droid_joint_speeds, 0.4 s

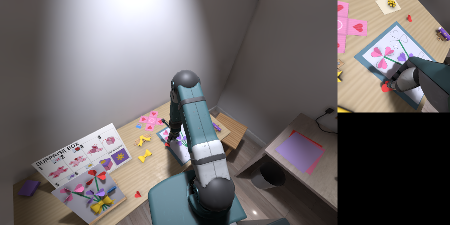R joints 2 59 114 6 68, 459 22 63, -18 56 -80, 29 -75 -59, 0, tips 15 41 124, 16 52 126, 6 44 64. Torso joints 818. Base. Camera 14 152 962, 61 -17 -78, -28 -96 0

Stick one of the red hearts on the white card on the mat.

[0.13, 0.17, -0.59, 0.35, -1.63, 1.00, 0.000, 0.000, 0.000, 0.000, 0.000, 0.000, 0.000, 0.003, -0.001, 0.000, 0.000, 0.000, 0.000]
